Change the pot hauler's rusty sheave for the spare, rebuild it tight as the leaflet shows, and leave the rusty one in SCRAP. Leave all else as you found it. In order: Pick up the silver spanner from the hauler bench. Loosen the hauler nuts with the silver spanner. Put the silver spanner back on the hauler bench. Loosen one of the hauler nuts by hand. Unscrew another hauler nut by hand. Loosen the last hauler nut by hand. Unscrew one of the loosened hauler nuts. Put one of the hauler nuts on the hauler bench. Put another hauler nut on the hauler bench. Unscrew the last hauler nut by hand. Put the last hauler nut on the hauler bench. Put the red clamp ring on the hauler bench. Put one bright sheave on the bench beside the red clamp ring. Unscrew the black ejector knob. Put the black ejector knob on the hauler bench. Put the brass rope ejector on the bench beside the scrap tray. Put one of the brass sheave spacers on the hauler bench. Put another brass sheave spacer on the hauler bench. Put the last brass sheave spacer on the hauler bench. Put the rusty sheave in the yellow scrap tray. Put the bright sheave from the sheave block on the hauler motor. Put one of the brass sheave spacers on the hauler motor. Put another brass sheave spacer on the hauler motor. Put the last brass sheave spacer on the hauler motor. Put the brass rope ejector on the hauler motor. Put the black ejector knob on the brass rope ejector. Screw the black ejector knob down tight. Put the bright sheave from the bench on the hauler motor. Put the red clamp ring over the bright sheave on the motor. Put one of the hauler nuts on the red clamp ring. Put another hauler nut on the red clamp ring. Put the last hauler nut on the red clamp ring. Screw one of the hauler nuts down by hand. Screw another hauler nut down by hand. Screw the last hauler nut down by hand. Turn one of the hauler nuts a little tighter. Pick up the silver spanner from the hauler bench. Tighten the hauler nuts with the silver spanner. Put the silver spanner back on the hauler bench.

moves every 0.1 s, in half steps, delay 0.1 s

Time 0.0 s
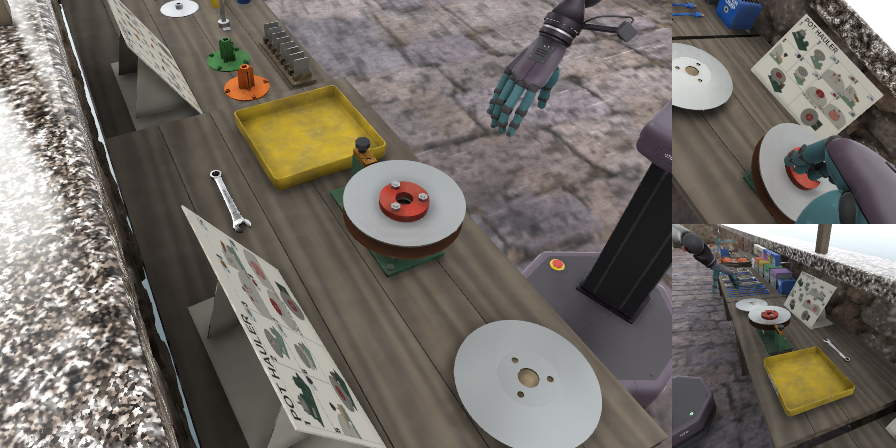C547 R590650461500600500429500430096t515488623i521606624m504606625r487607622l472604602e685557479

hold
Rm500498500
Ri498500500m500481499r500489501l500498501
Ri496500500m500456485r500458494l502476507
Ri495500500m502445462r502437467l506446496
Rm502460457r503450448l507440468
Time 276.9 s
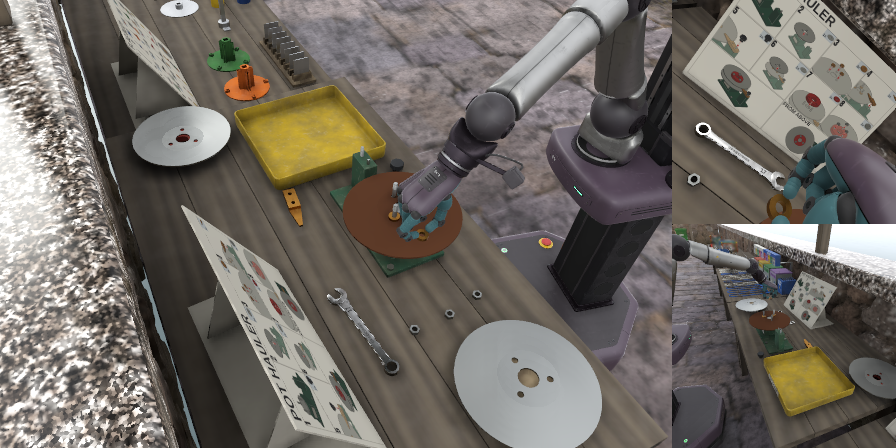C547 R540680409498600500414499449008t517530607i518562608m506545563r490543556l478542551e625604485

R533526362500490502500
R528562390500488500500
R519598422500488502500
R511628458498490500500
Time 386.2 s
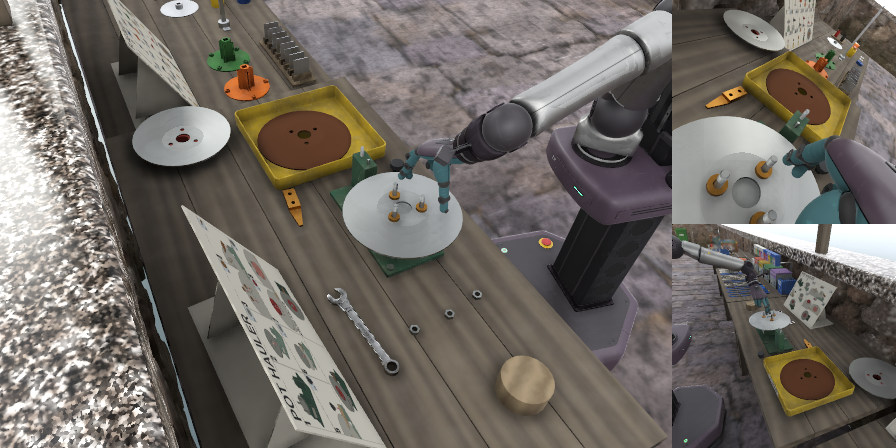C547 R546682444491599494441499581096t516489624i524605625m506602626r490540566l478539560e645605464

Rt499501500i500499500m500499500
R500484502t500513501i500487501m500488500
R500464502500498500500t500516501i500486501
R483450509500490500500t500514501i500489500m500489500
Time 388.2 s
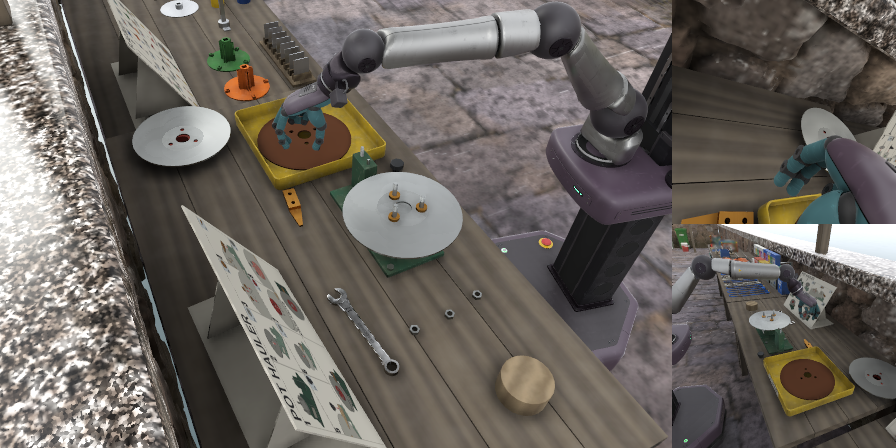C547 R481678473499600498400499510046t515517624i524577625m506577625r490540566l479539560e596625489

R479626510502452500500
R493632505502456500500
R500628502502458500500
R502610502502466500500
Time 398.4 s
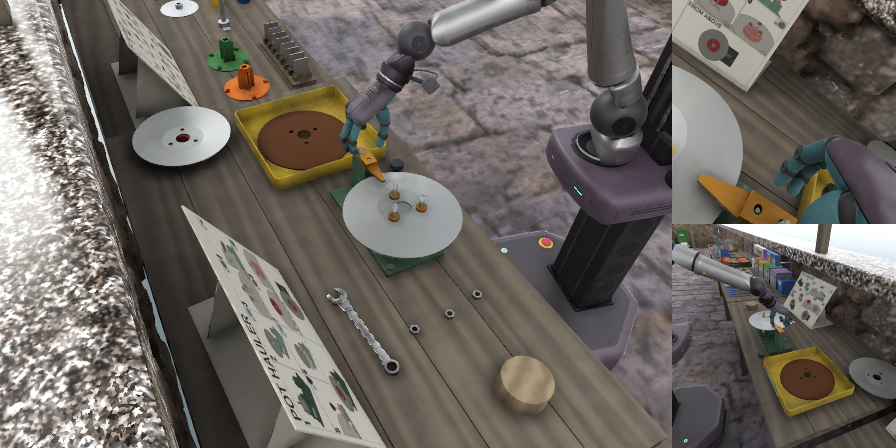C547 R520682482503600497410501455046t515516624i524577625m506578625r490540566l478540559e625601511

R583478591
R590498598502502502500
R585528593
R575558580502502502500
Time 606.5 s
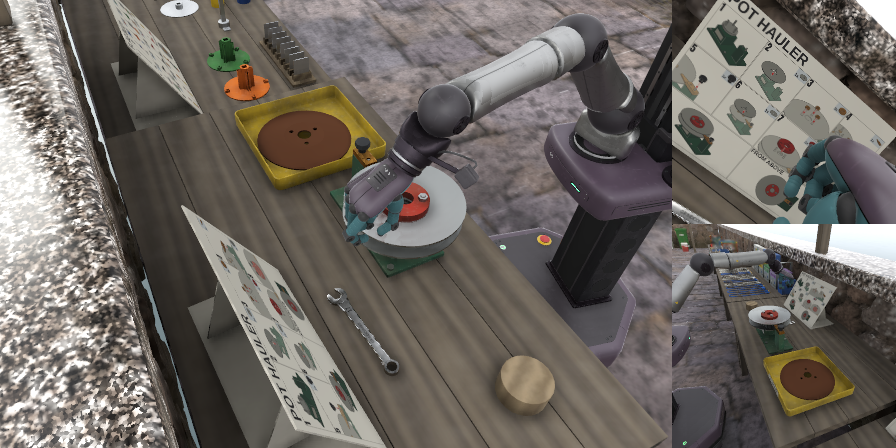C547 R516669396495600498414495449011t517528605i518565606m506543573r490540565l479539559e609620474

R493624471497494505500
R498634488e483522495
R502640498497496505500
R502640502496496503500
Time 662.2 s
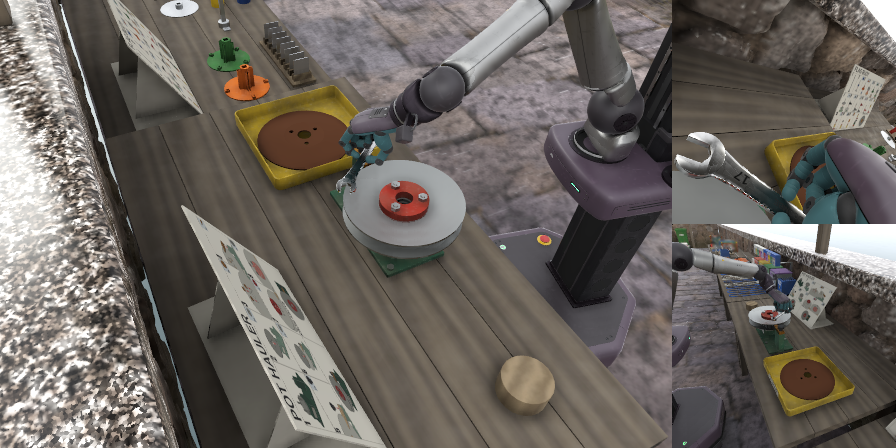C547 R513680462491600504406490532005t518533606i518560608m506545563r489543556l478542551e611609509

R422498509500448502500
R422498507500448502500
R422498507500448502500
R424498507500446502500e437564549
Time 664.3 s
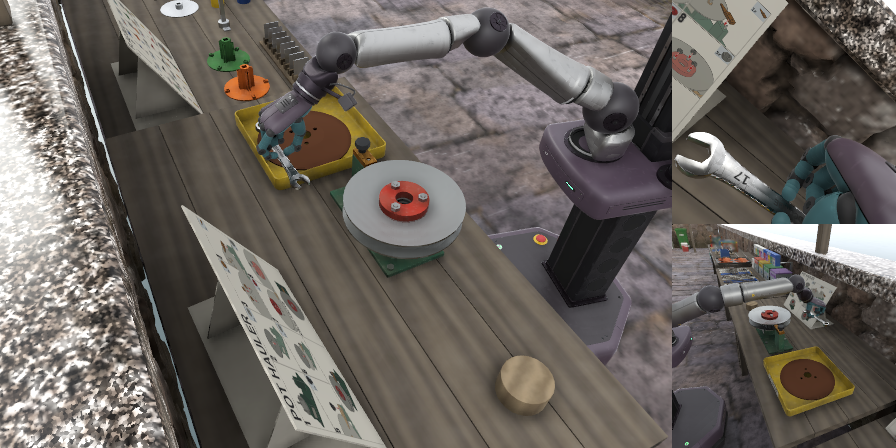C547 R471681466488599498414489450005t518533606i518560608m506545563r489543556l478542551e581641521

B556480499
B555480500
B550482500
B539486500
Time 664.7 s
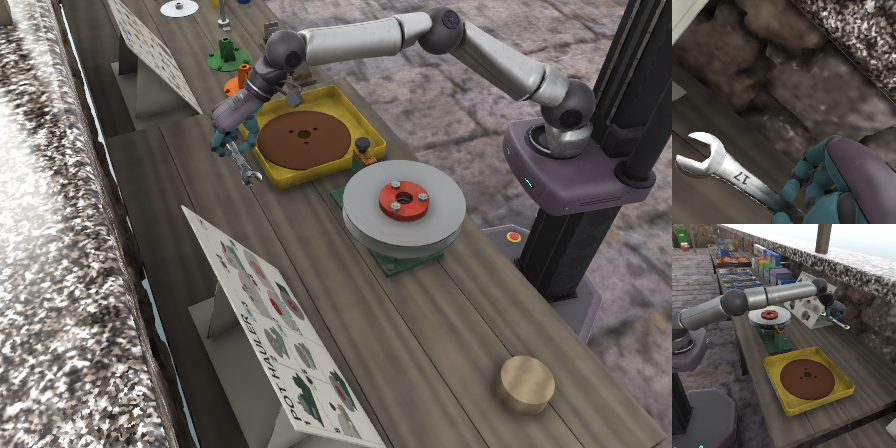C547 R447682469489599498414489451005t518533606i518560608m506545563r489543556l478542551e558641524

Rt499503498i501494496 B524492500
hold
Rt499502499i501495497
Rm500500501r500499501l501500501
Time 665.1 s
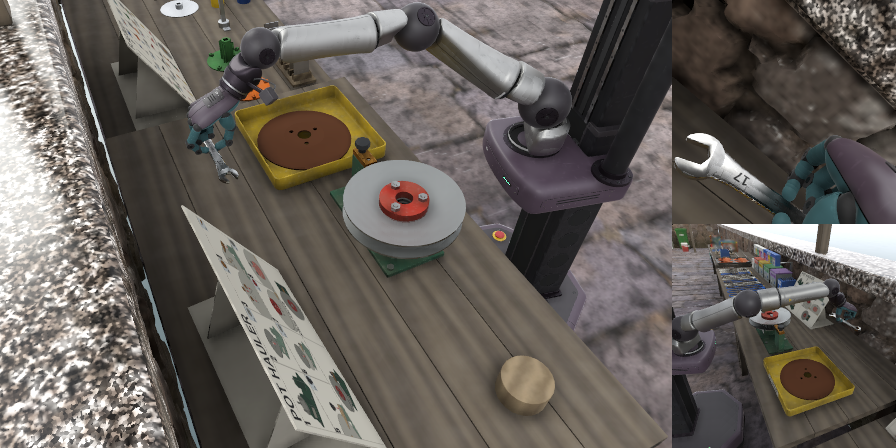C547 R438682470489599498414489451005t518533606i518560608m506545563r489543556l478542551e546640526

hold
Rm500500502r500499502l501499502
Rt500504497
Rt501506497i501494498m501500500l501500500
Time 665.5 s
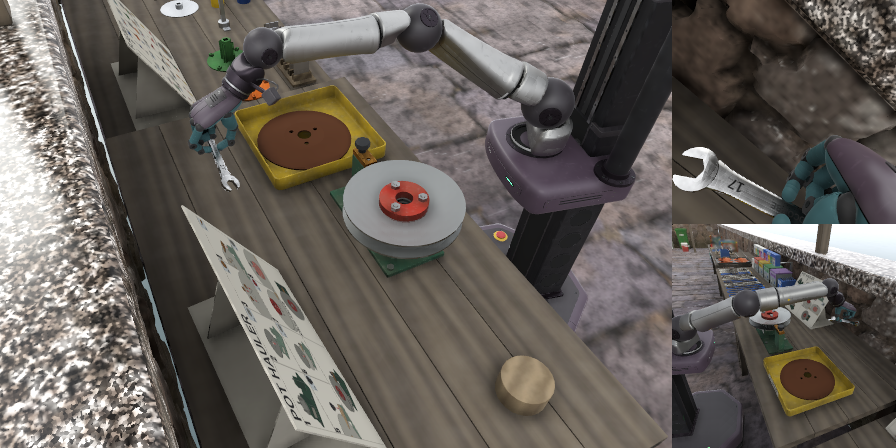C547 R439682470489599498414489451004t517532607i518558607m506545565r490542558l479541553e547641526

Rm500500499r500501499l500501499
hold
hold
R505484507
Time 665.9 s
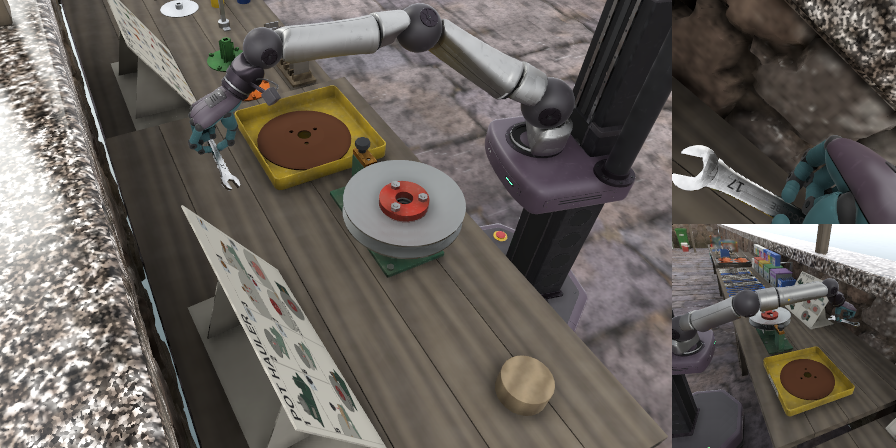C547 R439682470489599498414489451004t517532608i518558607m506545564r490543557l478542552e547641526

R508476513498500498500i501495498m500501499r500500499l500500499
R512494522493500495500
R513528526488500492500
R510570523486500490500
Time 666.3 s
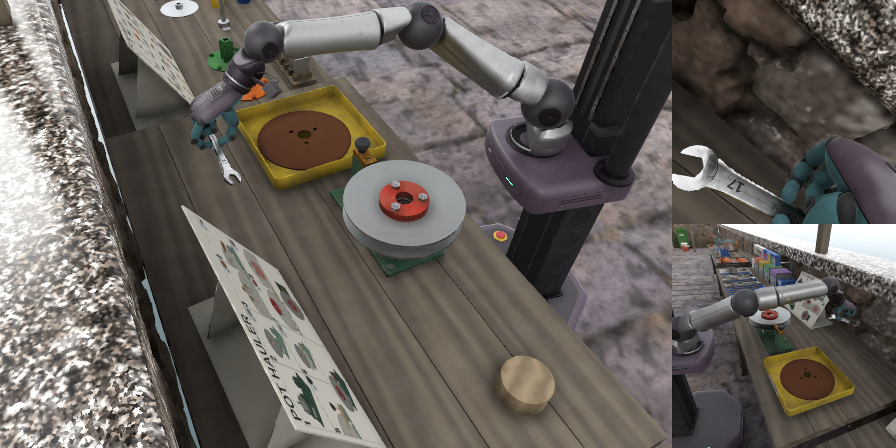C547 R440681472491599495414489451005t517532608i519558607m506546563r490543556l478542551e547640528

R507596515486500488500
R503610508486500488500
R501614506485500486500
R501616504484500489500e478570524
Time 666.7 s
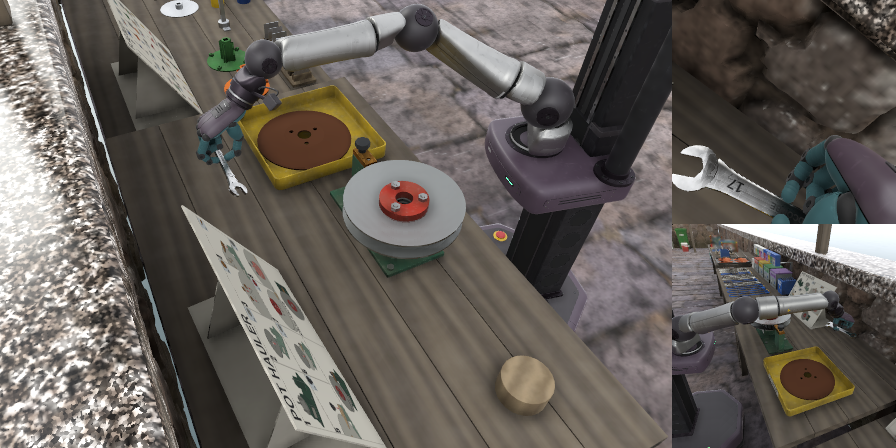C547 R441697474497599487413491452005t517532608i519558607m506546563r490543556l478542551e546647534

R501616504484502489500t501507496i501496499e477576522
R500610502484502489500
R500600502486502490500
R500582502491500493500
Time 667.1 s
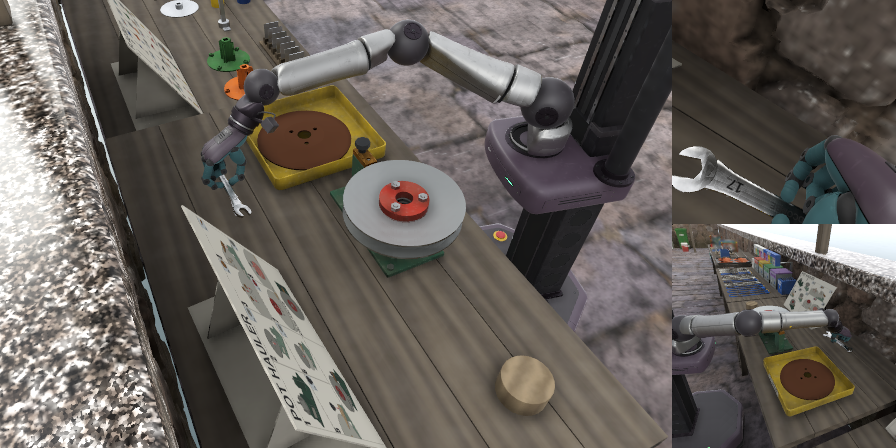C547 R440714474503598479412493453005t517532608i519558608m506546563r490543556l478542551e543658537

R502562502
R502536502498500498500
hold
hold
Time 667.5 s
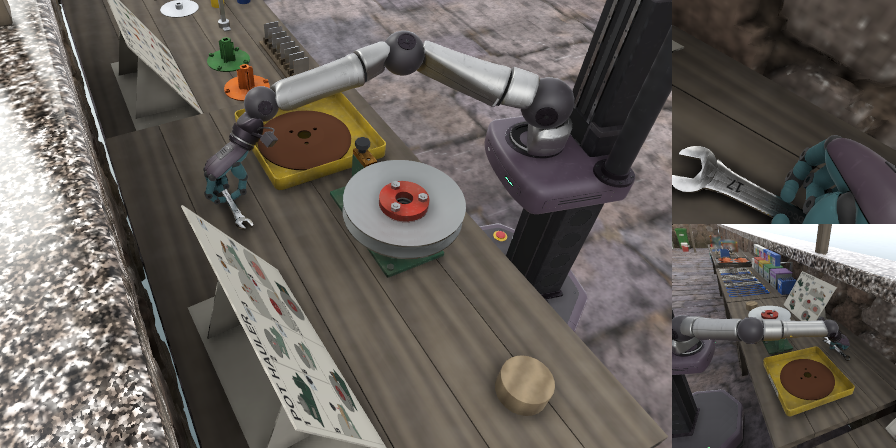C547 R441722474504597477412493453005t517532608i519558608m506546563r490543556l478542551e542662537

hold
R502502500
hold
Rt501505497i500496498
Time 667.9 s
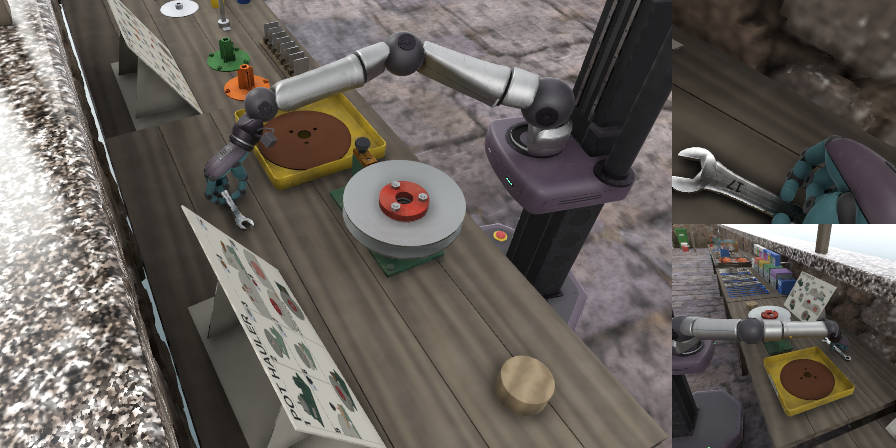C547 R441722474505597477412493453005t517533607i519559609m506546563r490543556l478542551e541663537

Rt500502499i500498499
Rt500499501i500501500
Rt500496501i500502500
Rt500494500i500505499
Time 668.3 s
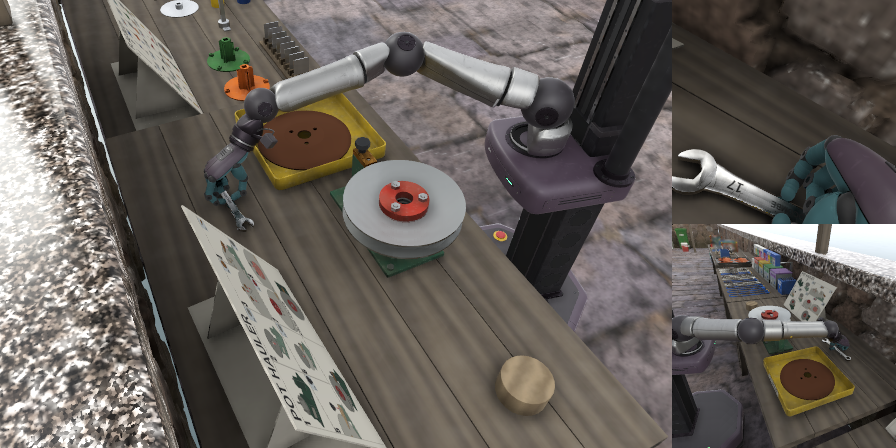C547 R441723474505597477412493453006t517532607i519560609m506546563r490543556l478542551e541663537

Rt500493499i499509499m500499505r500499502l501498502
Rt500496499i499507499m500498507r500498506l501497503
Rm500498508r500499504l501498505
Rm500500505
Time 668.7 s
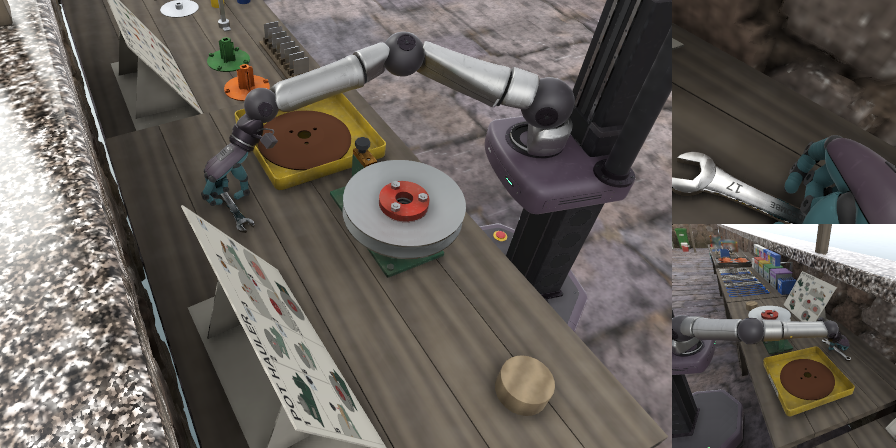C547 R441723474505597477412493453016t517525607i518569608m506544569r490541560l478539554e541663537

Rm500500504r500500502l500500503
R502496500
R502484500i500499500r500500502l500500502
R502470500r500500502l501500502
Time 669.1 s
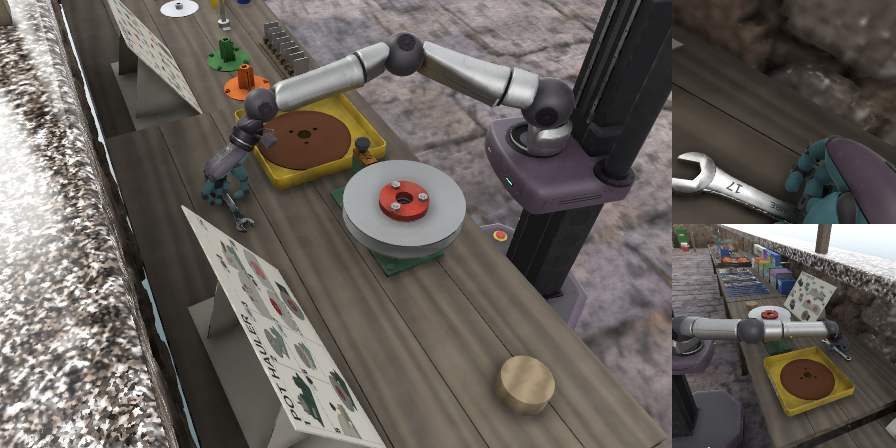C547 R441723474505597477412493453016t517525606i518569608m506543574r490541563l478539557e541663537

R502458502r500500502
R502454502r500500502
R502464502l500500501
R502476500r500499501
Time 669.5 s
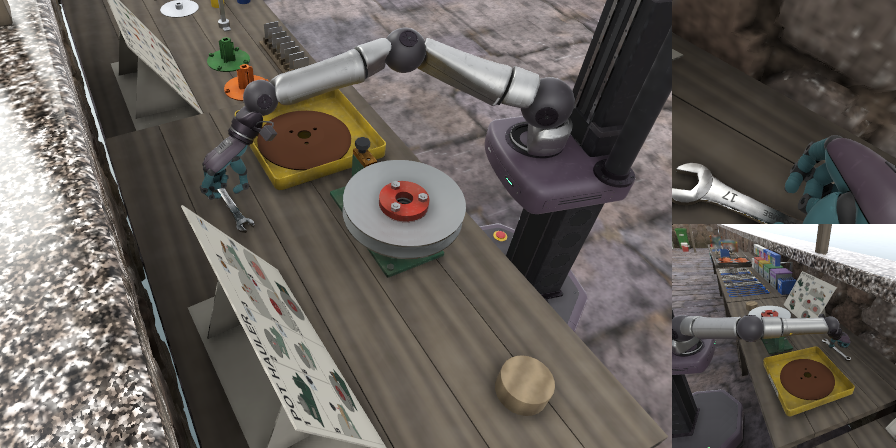C547 R441717474505597477412493453016t517525606i518568608m506543574r490541565l479539559e542660537

R502490500r500499501
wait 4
R502498500
R504498499
hold
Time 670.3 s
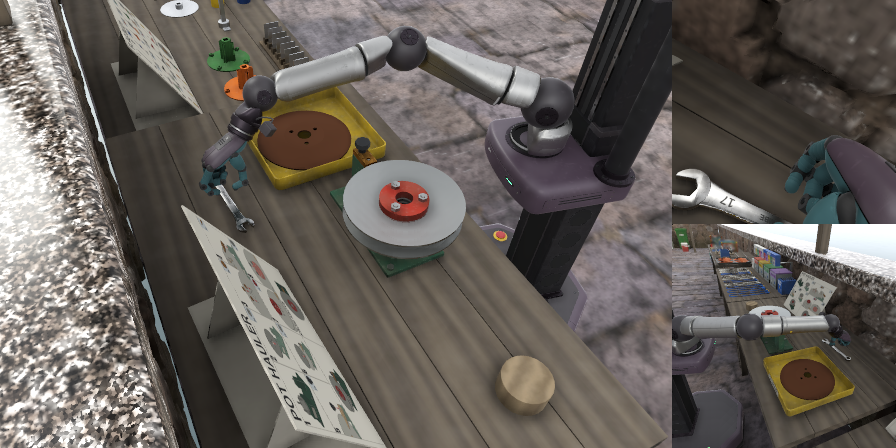C547 R441715474505597477412493453016t517525606i518568608m506543574r490540566l479539560e542659537

hold
hold
R502474500t499495500i499506500
R502446502t498487507i498517510
R509410503t499484514i498519517
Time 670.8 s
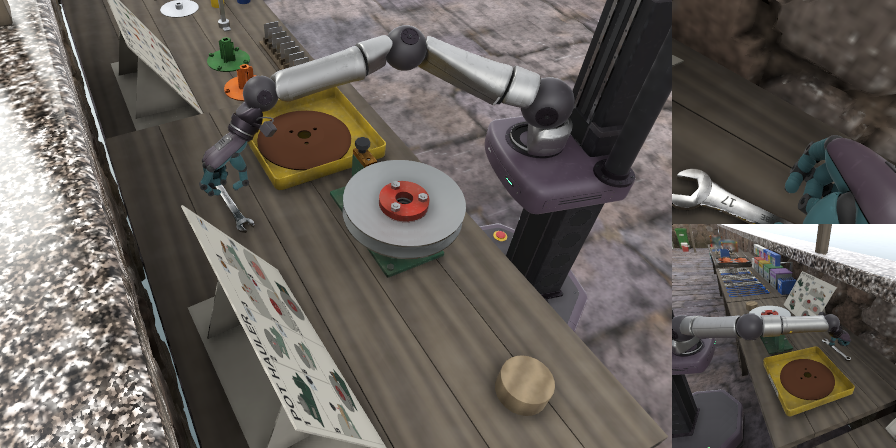C547 R441714474505597477412493453020t517522607i517572609m506543574r490540566l479539560e543657537

R518384509504500501500t500484516e518444501
R537372516509500503500i500506506e531424513
R555368527515500504500t500495504e543410525
R573374536519500503500
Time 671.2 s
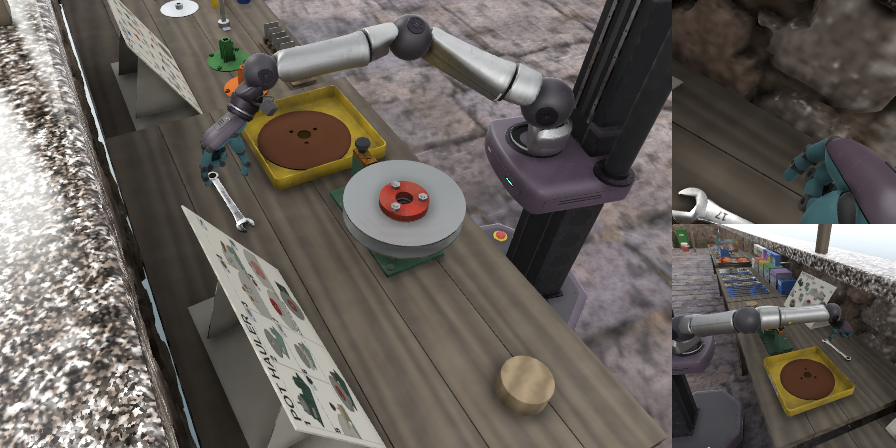C547 R443697475504598479412493453048t516504624i515590625m506543574r490540566l479539560e547647538

R588380542521500504500t500499500
R595390546523500504500t499499500
R597398546523502504500
R586412542521502503500t499500500
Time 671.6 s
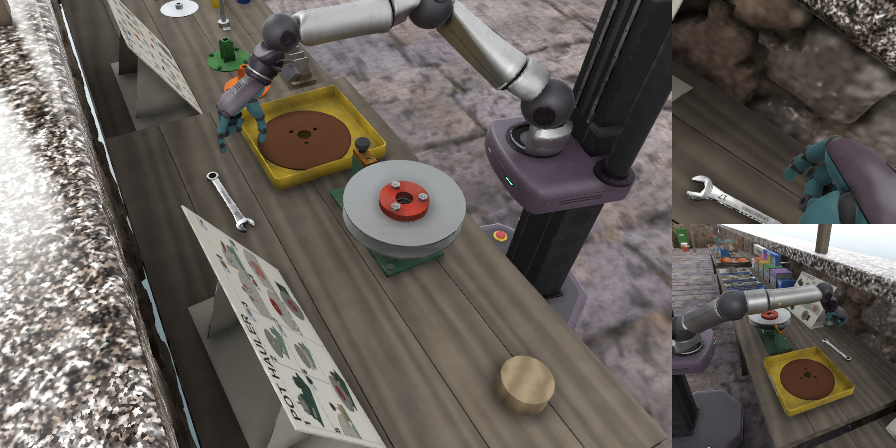C547 R454681481502599488412496453049t516503624i515591625m506543574r490540566l479539560e556634543

R573428534519500503500
R548454522
R526474512
hold
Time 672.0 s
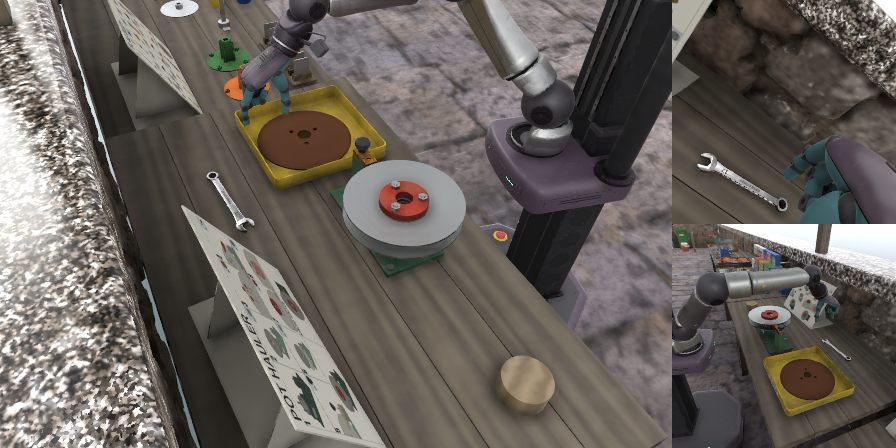C547 R467668487499600499412499453049t515503624i515590625m506543574r490540566l479539560e568620546

hold
hold
hold
hold
